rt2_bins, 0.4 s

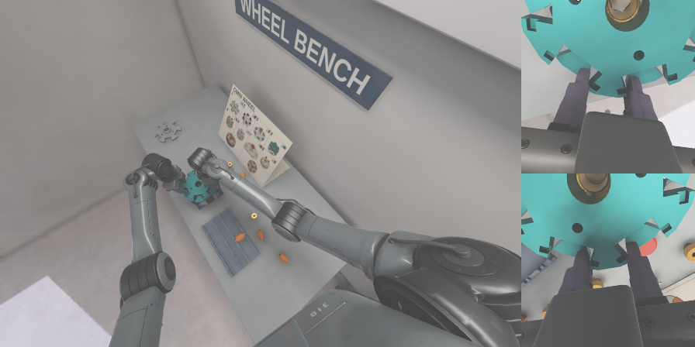R 570 2 959, 0 0 -100, 92 -38 0, 39. L 626 139 958, 1 0 -100, -92 38 0, 39. Base. Camera 212 -30 1693, 36 -21 -91, -50 -87 0

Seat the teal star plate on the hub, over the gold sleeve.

0 129 126 128 128 128 128 184 129 127 127 128 128 128 186 128 128 128
